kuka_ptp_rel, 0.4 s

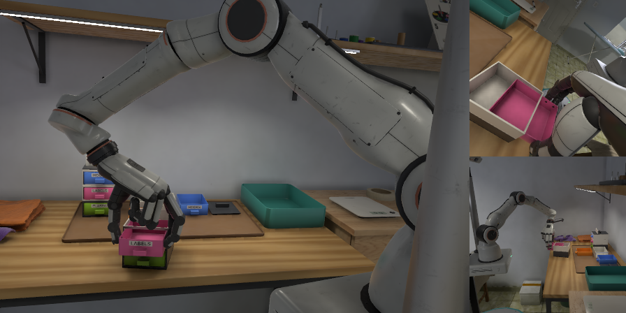R joints -43 47 74 -54 114 120, 519 313 95, 1 -1 -100, -35 -94 1, 90, tips 21 10 177, 34 121 178, 9 121 178, -14 55 84, -31 59 72. Torso joints 507. Base. Camera -259 461 421, 90 -41 -17, -40 -91 7

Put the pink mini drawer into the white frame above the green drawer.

PTP_REL {A1 0.66, A2 0.69, A3 -1.16, A4 -0.60, A5 0.42, A6 -0.90}
GRIP(75.0)
